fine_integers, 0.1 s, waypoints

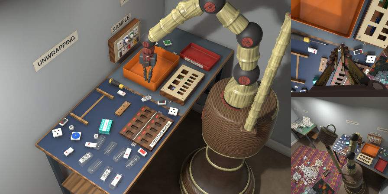R 551 -62 146, 1 1 -100, -100 -1 -1, 8. Base. Camera 248 1228 1474, 16 -64 -75, -97 -24 0
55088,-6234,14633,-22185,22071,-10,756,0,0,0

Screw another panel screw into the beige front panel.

49582,-13895,14516,-22831,21598,-36,0,2,-23,-1
